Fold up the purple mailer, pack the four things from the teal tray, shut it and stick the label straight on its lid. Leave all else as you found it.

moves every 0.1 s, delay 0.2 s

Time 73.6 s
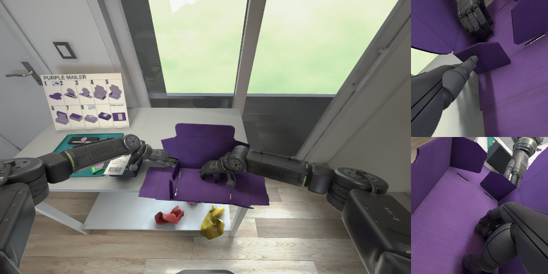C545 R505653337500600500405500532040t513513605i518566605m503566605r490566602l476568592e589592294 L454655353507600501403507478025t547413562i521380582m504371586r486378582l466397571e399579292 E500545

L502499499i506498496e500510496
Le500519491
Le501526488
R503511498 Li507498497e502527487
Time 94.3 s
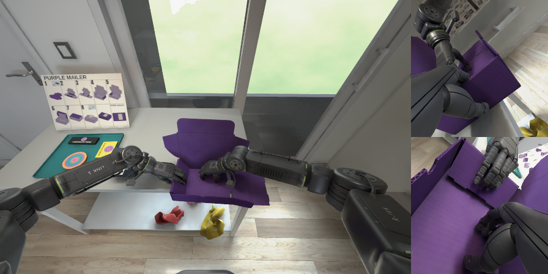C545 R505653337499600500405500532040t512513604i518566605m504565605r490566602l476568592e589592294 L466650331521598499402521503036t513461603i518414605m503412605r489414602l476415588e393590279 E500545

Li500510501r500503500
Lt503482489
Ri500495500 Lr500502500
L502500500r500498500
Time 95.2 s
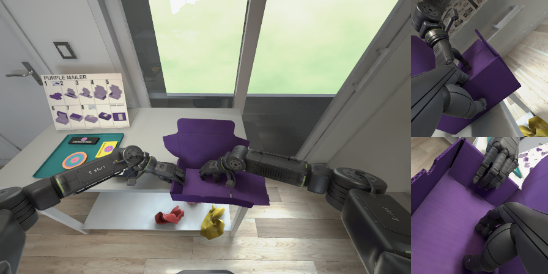C545 R505653337500600500405500532041t513512605i518566605m503565605r490566602l476568592e589592294 L467650331519598499402519503022t514456601i518423608m504421606r490419603l476416588e393590279 E500545

Rt501498500 L506497500500500499500i500504501r500496499
Rt501500500
Rm501504502 L504498500t503480488i500506500m500502499r500499500
Rt501502501i500499501 Lt502481489m500502500r500504500
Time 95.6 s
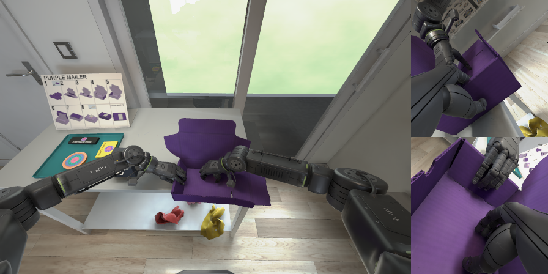C545 R505653337500600500405500532042t512510604i517563605m503565605r490566602l476568592e590592294 L468649331519598499402519502022t514457601i517424608m504421606r490421603l476416588e394590279 E500545

Rt502503501
Rt502504501i500500501m501505502 Lt502480489i500507500m500502500r500504500
Rt502505500i500501500 Lr500500501
Rt502505500i500502500 Lr500499500
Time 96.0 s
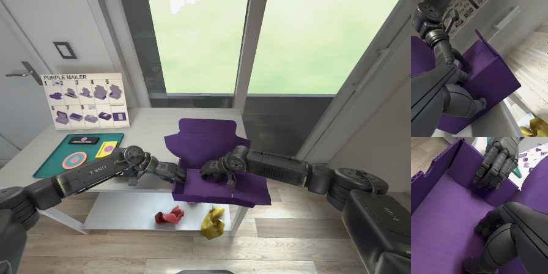C545 R505653337500600500405500532042t512509605i517562605m503565605r490566602l476568592e590592294 L468649331520598499402520502020t514456601i518425607m504423606r490422602l476416588e394590279 E500545

Rt502506500 Lt499497499i500498499m500505499r500500499
Ri500502500m500505501 Lt495527506i500512500m500510500r500501500
Rt502507499i500502500 Lt494532505i500514500m499507502r500501500
Ri500502500 Lt494533502m500513498
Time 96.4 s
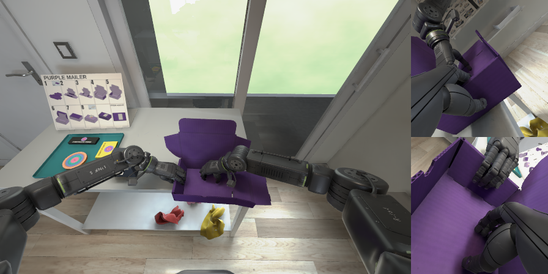C545 R506653337500600500405500532042t512510605i518563605m503566605r490566602l476568592e590592294 L468649331520598499402520502020t513457603i518425607m504425605r490423602l476416588e394590279 E500545

Rt502506499 Lt498509500m499513497
Rm500502502 Lt501492500i500508499m500513497
Rt502506500m500501502 Lt503485500i500509499m500512496
Rm500500502 Li500509499m500512496
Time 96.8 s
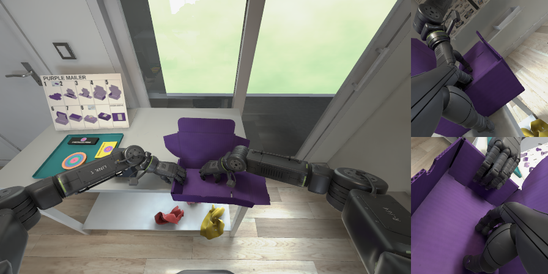C545 R505653337500600500405500532042t512512604i518566605m504568605r490566602l476568592e589592294 L469649331520598499402520503040t508487607i518434607m503434605r490423602l476416588e393590280 E500545

Rt502506500 Lt501493499i500509499
Rm500499502
Rm500498502 Lm501510497
hold
Ri500498501m500497502
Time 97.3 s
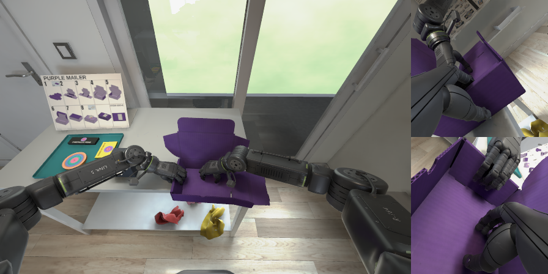C545 R505653337500600500405500532042t513513604i518567605m504569605r490566602l476568592e589592294 L469649331520598499402520503022t510472606i518438607m502437604r490423602l476416588e393590280 E500545

Rt501506500m499496502
Lt503489498i500510498m501500501r500503500
Rm499495501 Lt504479493i499515496m501502500r500508500l500505502
Rt501503500i500499500 Lt505471487i499521494m501506499r500513500l500510504
Lt505467482i499527491m500511497r500516500l500514503
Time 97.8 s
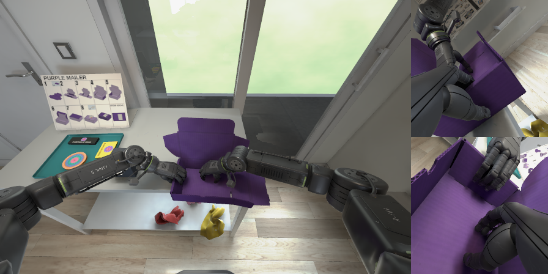C545 R505653337499600501405499532039t513515605i518565606m504568606r490566602l476568592e589592294 L469649331520598499402520503019t511469606i518438607m503437605r490425602l476417588e393590280 E500545

Ri500499499m500495500 Lt505469483r500516500l501516502
Rt500503500m500494500 Li498528491m500512496r500505499l500517500
Lr500506498l500514500
Rt500502500i500501500 Lr500506498l500505500
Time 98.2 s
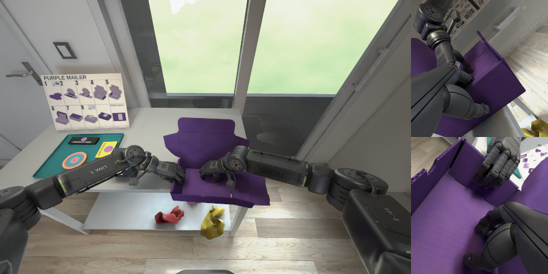C545 R505653337499600500405499532039t513515605i517565605m503568606r490566602l476568592e589592294 L469649331521598499402521503016t511466605i520438607m503436605r489436603l477434592e393590280 E500545

Rm500493500 Lt505468483r501504499l501501500
hold
Rt500502500
Rt500501500m500492500
Lm501510497r500504499l501500500
Ri500501500
Rm500492500
Ri500502500m500491500 L498499500
L498497500
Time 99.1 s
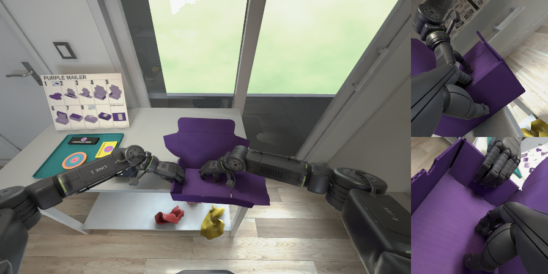C545 R505653337500600500405500532039t513514604i517564605m503567605r490566602l476568592e589592294 L469649331520598499402520503016t511466605i517438607m503437605r489436602l477437592e394590280 E500545

Rt499501500
Rt499501500m500491500
Rm500491500 Lt504470484i500525492l499500500
Rt499501500
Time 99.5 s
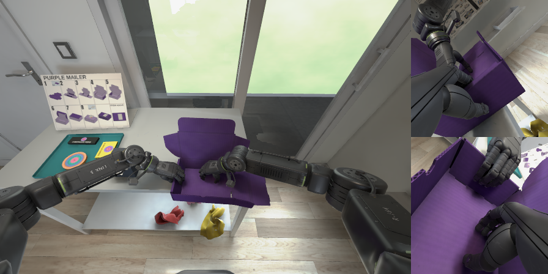C545 R505653337500600500405500532040t513513604i517565605m503566605r490566602l476568592e589592294 L469648331520598499402520503013t511465605i517440606m503438605r489437602l477437592e394590279 E500545

Ri501501501m500491500
hold
hold
hold
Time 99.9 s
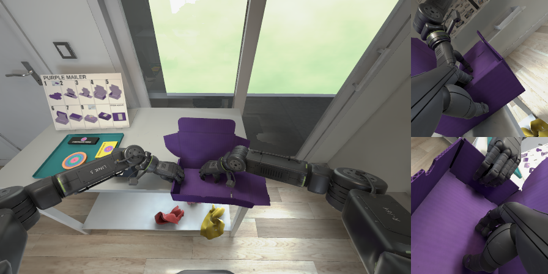C545 R505653337500600500405500532039t513513604i518565605m503565605r490566602l476568592e589592294 L469648331520598499402520502010t511464605i519442606m503440604r490439602l477437592e394590279 E500545

Rm500499500 L499496499
Rm500502500
Rt498500500i500499500m500503500 L500495499
Rt498500500m500505500 Li498518493r500503500
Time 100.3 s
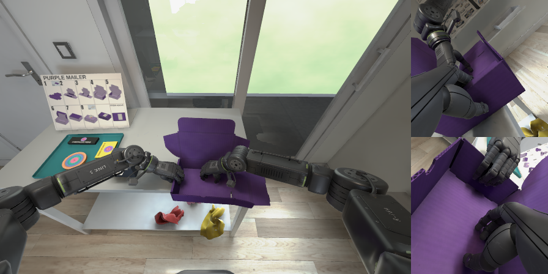C545 R505653337499600500405500532035t513514604i518567605m503558605r490566602l476568592e589592294 L468648331520598499402520502009t511463604i519443606m503441604r490439602l476437592e393589279 E500545

Rm500505500 L501496500
Rm500505500
R503512498m500505501 Lt504473486r500503500
Ri500499501
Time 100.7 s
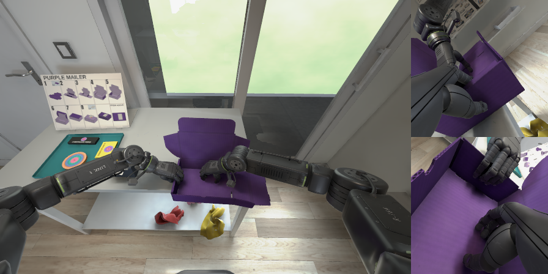C545 R505653337500600500405500532038t513514604i518566605m503562605r490566602l476568592e589592294 L468648331520598499402520502005t511461604i519446606m504443603r490442602l476437592e393589279 E500545

Rt498499501i499498501m500504501
Lm500504499r500504499
hold
Rt498499500 L501497500
L501499500
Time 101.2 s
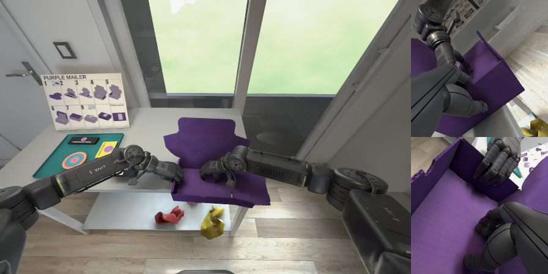C545 R505653337500600500405500532039t513514605i518566606m503565605r490566602l476568592e589592294 L468648331520598499402520502005t511461604i519446606m504443603r490442602l476437592e393589279 E500545

L501502500
Ri500499500 L501504500
L501506500
L501508500
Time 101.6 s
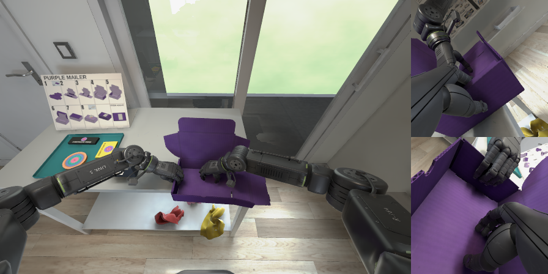C545 R505653337500600500405500532040t512513605i517565606m503566605r490566602l476568592e589592294 L469648331520598499402520503004t511461604i519446606m503443604r489443602l476437592e394589279 E500545

Rt499499500 L501510500
L501512500
Ri501498500 L501513500
Rm501501501 L501513500t506471483m500503499
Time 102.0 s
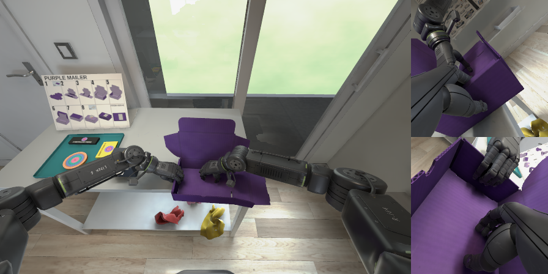C545 R505654338500600500405500532040t512514604i517566605m503566605r490566602l476568592e589592295 L469649332521598500402521503004t511461604i519445606m503443604r489442602l476437592e394590280 E500545

hold
Rm501500501
Rm500500501
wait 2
Rt500499500i501498501 L502509500499500502500t503485493i499510497m500502499r500502500
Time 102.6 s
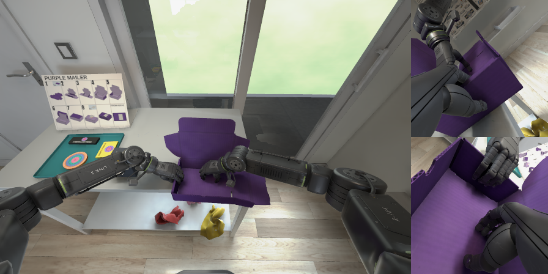C545 R505654338500600500405500533040t512513604i517566605m503566605r490566602l476568592e589592295 L468650332521598500402521503004t511460604i519445606m503442604r489442602l476436592e394590280 E500545

Rm500500501 L502506500499500503500t500501500i500501500m500501500r500501500l500499500
L502501500499500503500i500499500m500499500r500499500
R504509498m500500501 L502494500499499504500t500501500i500498500m500498500r500498500l500498500
R504496494500505500500 L501477499500498505500t500500499i500498500m500497500r500497500l500497500
R505479489501509502500 L502460499500496507500t500501499i500497500m500497500r500497500l500497500
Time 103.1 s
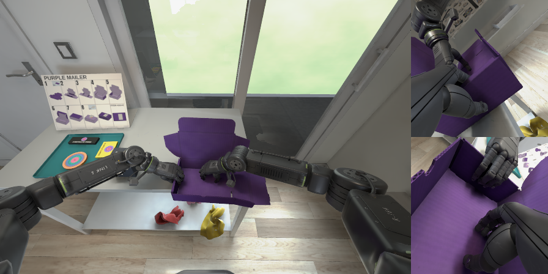C545 R505653337499600500405499532040t513513604i518565606m504566605r490566602l476568592e589592294 L469650331519598500402519503007t511463604i519444606m503442604r489442602l476435592e394590280 E500545

R511460486502511504500 L502449498500495508500t501513500i500493500m500491501r500492500l500492500
R520448486502509504500t500501500i499500499m500499499 L502449497500495508500t501524500i499489499m500485501r500489500l500488498
R531451483501508504500i499501499 L501465497t501526500i499486499m500482501r500484500l500487496
R541460478499508503500 L501483499t501517500i499492500m500489501r500490500
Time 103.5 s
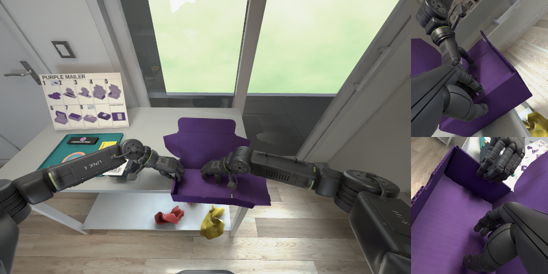C545 R506647333497600501408497540040t512513604i518564606m504566606r490566602l476568592e594591290 L469638330511599500401511499015t511466604i519440606m503437604r489437602l476430592e391583279 E500545

R548474473497508502500e544475465 Li500497500m500496500r500496500l500497499
R553486469496508501500i500501500 Li500502500m500502500r500502500l500499500
R554493466495508501500 Lm500504500r500504500l500501500
R554496463495508500500 L503501499500498500500m500504500r500504500l500503501
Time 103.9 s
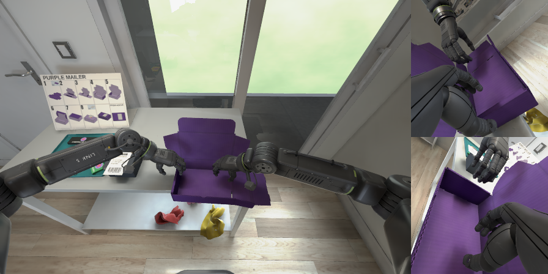C545 R519632327493600502413493549039t513513604i517565605m504565605r490566602l476568592e609583281 L469629330507600500400507496053t512490604i518428606m503421605r489423602l477420590e390579281 E500545

R550499458494509499500 L518502500500492499500m500504500r500504500l500503501
R544503453494510499500 L535504502501485498500m500504500l500503501
R538506449494511499500 L547505503501480498500m500504500l500504501
R533508449494511499500 L549505503501479497500l500504501
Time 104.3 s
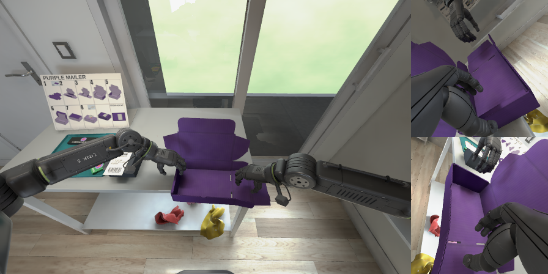C545 R537630315492600498419495558039t513513604i517565605m504565605r490566602l476568592e622574264 L470630331507600500401507493051t513491604i518430605m503426605r489428602l477422590e390579281 E500545

R522506463495508499500 L536503502501485497500l500504501
R510503480497504499500 L518501500501492498500
L505500500l500501500
hold
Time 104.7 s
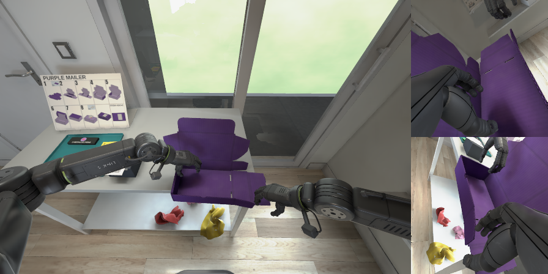C545 R549632298493599493427499568039t513513604i517565605m504565605r490566602l476568592e628565247 L486632332509600502405510471049t513491604i518430605m503430605r489429602l477427592e396582287 E500545

hold
R500500499
hold
R500501499 L499500498
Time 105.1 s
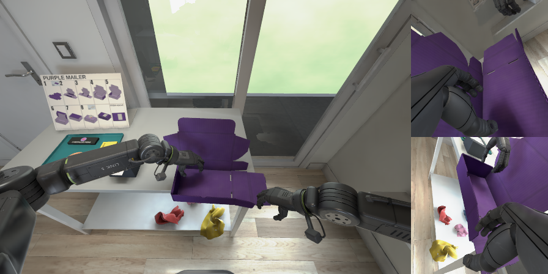C545 R550633297493599492428501569039t513513604i517565605m504565605r490566602l476568592e629564246 L487632333510599503406510468049t513491604i518430605m503430605r489429602l477428592e397583287 E500545

L498500497
R499501499
hold
hold
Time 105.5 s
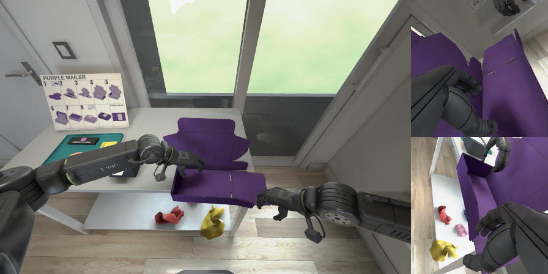C545 R550633297493599492428501569039t513513604i517565605m504565605r490566602l476568592e629564246 L487632332510599503406510468049t513491604i518430605m503430605r489429602l477428592e397583287 E500545

hold
Rt508504501i500507500m500502501
Rt531520496i501520498m500517502r499507501l500501499
Rt544538484i503539489m500538498r498522500l497509498
Rt536553469i504542482m500551487r497538493l493522491
Rt507556462i504531482m500541483r497542484l492528486
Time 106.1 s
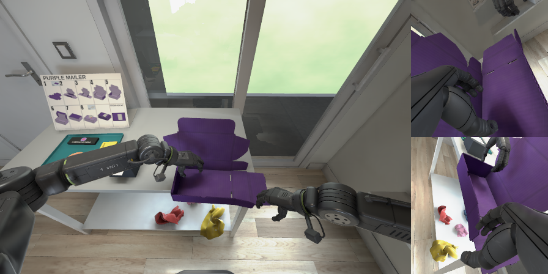C545 R550633297493599492428501569041t523518605i518573605m504570607r490567602l476568592e629564246 L487632332510599503406510468049t513491604i518430605m503430605r489429602l477428592e397583287 E500545

Rt489541470l494522486
Rt491520484i501507493m500509493l497512490
Rt494507494i500505495m500507494r499508492l498506494
R500500498t496503499m500505495r499506494l499505495 L500500499
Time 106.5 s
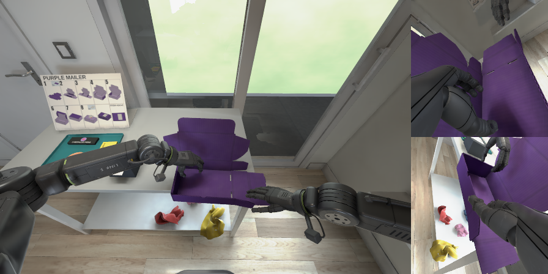C545 R550633297493599492428501569026t555580567i522615587m503622592r486613590l468596579e629564246 L487632332510599503406510468049t513491604i518430605m503430605r489429602l477428592e397583287 E500545

R501508490499502499500i500502498 L505511499499497502500e508517499
R502518479498504498500t497501501r500502498 L510525499498493505500e523552488
R504527470496505497500m500499500 L513537500497489507500e537576477
R505533464495505497500m500499500 L513543500497486508500e546579469
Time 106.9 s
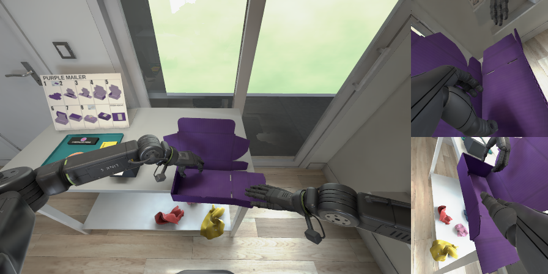C545 R550634296493599492428501569024t548587562i522620582m503627588r485621583l467603572e629564245 L487633332509600503406510468049t513491604i518430605m503430605r489429602l477428592e397584287 E500545

R504531466495505497500t501499500m500503496 L510543500498487508500e544564470
R502520477 L506536499499491505500e534544475
Rt500499500 L502526499e522527482
Rt500501500 L500514499
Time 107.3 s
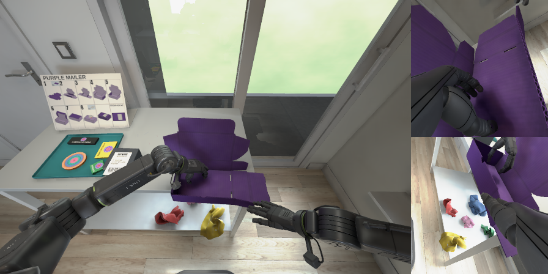C545 R552644285496599487433507574022t547587562i522620582m503624592r485621582l467603572e629565243 L492646332501600499411500455049t513491604i518430605m503430605r489429602l477428592e411609279 E500545

hold
hold
L499500499500500501500
hold
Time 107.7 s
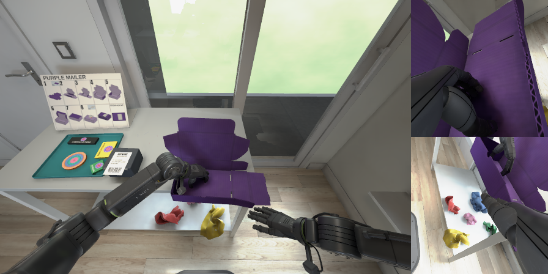C545 R552646283497599485434509574024t547587562i522620582m503626589r485621582l467603572e629566243 L492653332499600499412498452049t513491604i518430605m503430605r489429602l477428592e416616274 E500545

hold
Lm500501500
hold
Li500501500
hold
R498499500
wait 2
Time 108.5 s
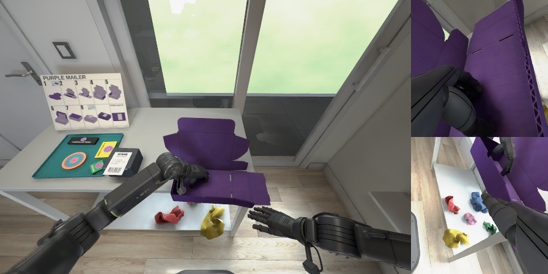C545 R552646283497599486434509574023t547587562i522620582m503626589r485621582l467603572e629566243 L492653332498600499413498452049t513491604i518430605m503430605r489429602l477428592e417616274 E500545

R499500499
hold
Li499501500m500502500
L499502499
L499505499m500502501
Li500501500
L499505499
Lm500500501
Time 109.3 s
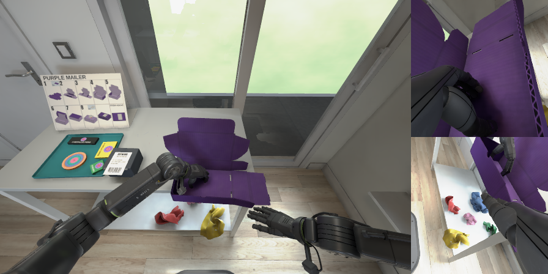C545 R552646283497599486434509574023t547587562i522620582m503626589r485621582l467603572e628566244 L492653333498600499412498452048t513491604i517431605m503431605r489429602l477428592e417616274 E500545

hold
hold
R500503511500499499500 L498506498i500499500m500499501
R501506522500498498500 L498507498
R502505530501496497500 L499509499m500499501
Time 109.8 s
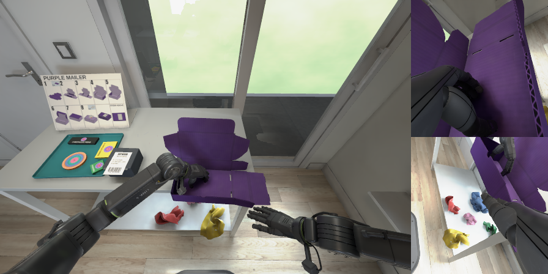C545 R552647283497599486434509574023t547587562i522620582m503626589r485621582l467603572e628566244 L493653333499600500412499452047t513491604i517431605m503431605r489429602l477428592e417616274 E500545

R502503532502494497500 L499509499m500499501
R501501533503492497500
R499500533504490497500 Li501498501m500497501
R496499533504488497500 L498510499
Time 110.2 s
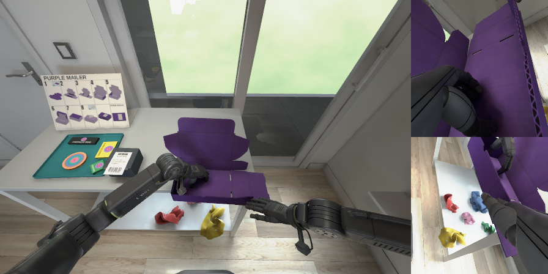C545 R553649294501599487430510571023t547587562i522620582m503626589r486621582l467603572e627570249 L493653333499600500412500452047t513491604i517431605m503432605r489429602l477428592e417616275 E500545

R494499532503486497500
R491501532502487498500m500503496e490508528
R489503531502488499500m500504495e489508528 Li501498501m500497502
R487505530502489500500m499504494 Lm500496502
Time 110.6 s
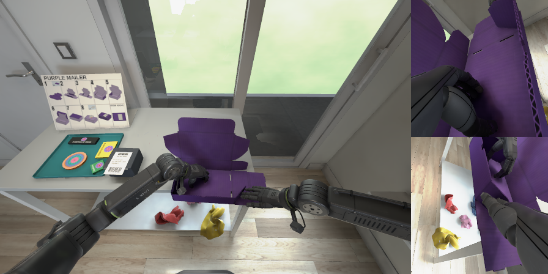C545 R552649305506599491420510559023t547587562i522620582m504626590r485621582l467603572e625574256 L493653333500600500413500452047t513491604i518431605m503431605r489429602l477428592e417616275 E500545

R485505528502488501500m499504494 Li501497501
R480506523502486501500m500503496
R475507518502484502500m500499500 Lt499501500m500495501
R474509515502486502500i500501498
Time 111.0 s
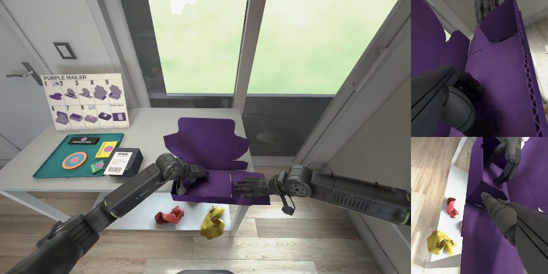C545 R547650316507600494412509547023t547587562i522620582m503627588r485621582l467603572e621577266 L493653333500600500413500452047t513491604i518431606m504431605r489429602l477428592e417616274 E500545

R476510514501489502500 Li500496500
R478510514501492501500i501501498m500504495 Lm500495501
R478509512501493501500i501500500
R478507506501492501500i500500501 Lm500494501
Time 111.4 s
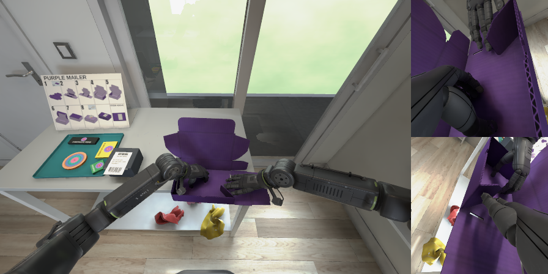C545 R539654321505600496405506532022t546588562i522620581m504624592r485621582l467603572e615582275 L493653333500600500413500452048t513491604i518431605m504431605r489429602l477428592e417616274 E500545

R481505500501491502500
R487502498 Lt499501501
Lm499494502
hold
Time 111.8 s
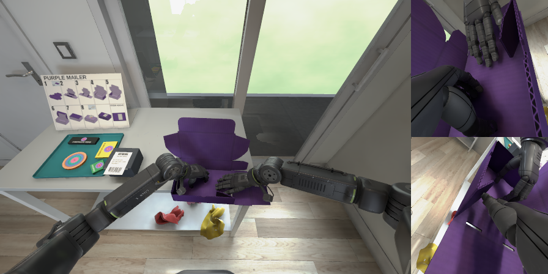C545 R532656323504600498403504523023t546588562i522621581m504626589r485621582l467603572e609585280 L493653333500600500413500452048t513491604i518431605m504431605r489429602l477428592e417616274 E500545

R502499500t501500501 Li500496500
R514493500500500499500
R529486501499501498500 Lt500503499i500498500m500496501
R541481503499502497500t502499500 Lt500497499i500502500m500500501
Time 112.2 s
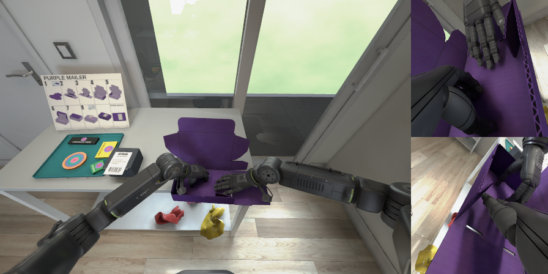C545 R531656323503600498402504522023t546588563i522621582m504626589r485621582l467603572e608586281 L493653333499600500412499452047t512490605i518430605m503431605r489429602l477428592e417616275 E500545

R547481505499502497500t502500500 Lt501492499i500505500m500502500
R551483509499503496500 L499510498
R554487513499504496500t499500500 Lt500493499i500503500
R554488520498506496500t498501500 Lt500496500i500502500m500500501
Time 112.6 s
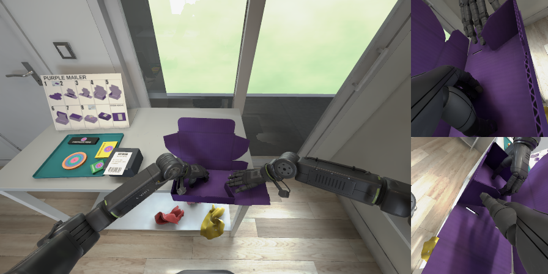C545 R545650324506600497403507523024t548587563i522621582m504626589r485621582l467603572e615580275 L493653333500600500412500452046t513490604i518431605m504432605r489429602l477428592e417616274 E500545

R552488526498508495500e506487496 Lt500498500i500501500
R547488534498509494500t500501500e500490505 Lt500500501m500499501
R540491541498510494500t499500500e493496515 Li500500501
R524499547497509496500t501500500e484504525 Lt500501500
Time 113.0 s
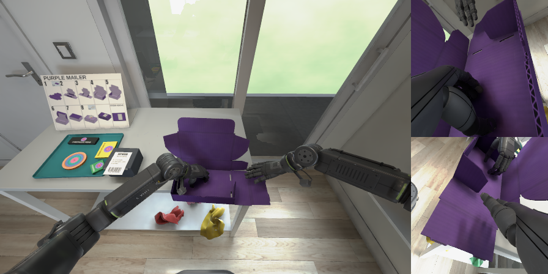C545 R564645332511599495406512531023t547587563i522621582m504626589r485621582l467603572e619575270 L493653333499600500413499452044t512488604i517432605m503432605r489429602l477428592e417616274 E500545

R507507549497508499500e475510535 Lt500502500
R487515538497506502500
R474517524497504505500m500499500 Li500499500
R469516504497503506500m500503496 Lt500502500
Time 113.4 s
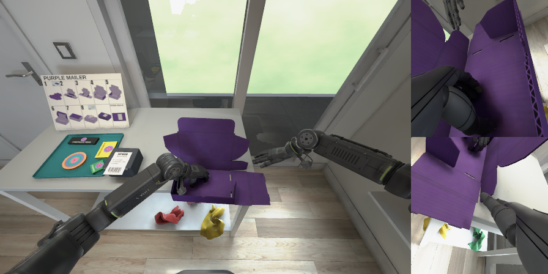C545 R573645347513599489410516540024t548587563i522621582m504626589r485621582l467603572e614576278 L493653333499600500413500452044t512488604i517432605m503432605r489429602l477428592e417616274 E500545

R472511490496502506500
R481505477495502504500t499500500
R488500471494502502500m500503496
R491498468494503500500
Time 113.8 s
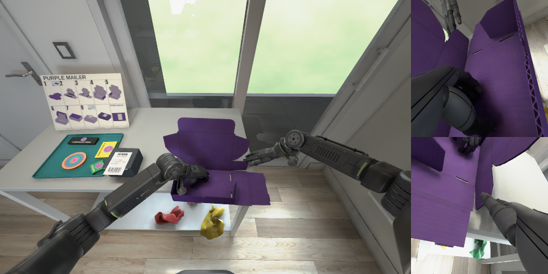C545 R563650348506599484410512542024t548587563i522621582m504626589r485621582l467603572e608580283 L493653333499600500412499452044t512488604i517432605m503432605r489429602l477428592e417616274 E500545

R490497468494505499500i501499500m500499500
R486497470495506498500m500503497
R482497472496507499500i501500500
R477497475497508499500
